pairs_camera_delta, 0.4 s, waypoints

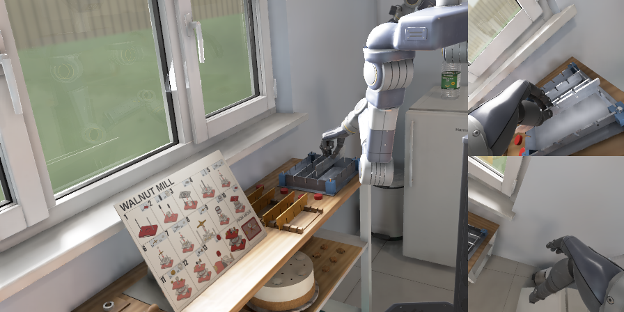R 606 -413 1848, 10 94 33, -65 -19 74, 96, tips 15 -12 123, 21 106 124, 4 106 125, -13 107 122, -28 104 102. L 367 -3 1732, -3 91 42, 82 26 -51, 0, tips 15 -40 125, 24 -54 125, 6 -54 125, -10 -43 56, -22 -42 51. Base. Camera 706, -10 -94 -33

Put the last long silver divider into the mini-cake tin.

R: position x=+0 y=+0 z=+0 | L: position x=+1 y=+6 z=+2 rotation rx=-3.3 ry=+1.0 rz=-4.6 thumb thumb_x=+1 thumb_y=-10 thumb_z=-3 index index_x=-1 index_y=+4 index_z=-1 middle middle_x=+0 middle_y=+4 middle_z=-2 ring ring_x=+0 ring_y=+1 ring_z=+0 little little_x=+0 little_y=+0 little_z=+0 | base forward=+0 left=+0 turn_left=+0.0
